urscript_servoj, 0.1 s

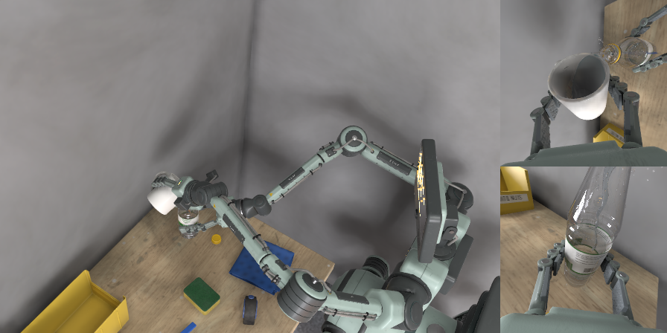R joints 103 -2 -119 74 23 -32 -77, 746 229 68, 78 53 -34, 56 -83 0, 60. L joints -41 140 42 79 113 -41 127, 770 278 233, 72 -13 -68, -69 -18 -70, 77. Torso joints 248. Camera 139 961 1402, 32 -58 -75, -84 -55 7
servoj([1.8061, -0.0334, -2.0745, 1.2966, 0.3997, -0.5529, -1.3511]) # right
rq_move(123) # right
servoj([-0.7224, 2.4466, 0.7397, 1.3831, 1.9669, -0.7152, 2.2131]) # left
rq_move(87) # left
set_torso([0.248])

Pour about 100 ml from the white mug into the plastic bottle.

servoj([1.8057, -0.0335, -2.0755, 1.2981, 0.3994, -0.5537, -1.3513]) # right
rq_move(130) # right
servoj([-0.7204, 2.4468, 0.7417, 1.3826, 1.9638, -0.7171, 2.2012]) # left
rq_move(106) # left
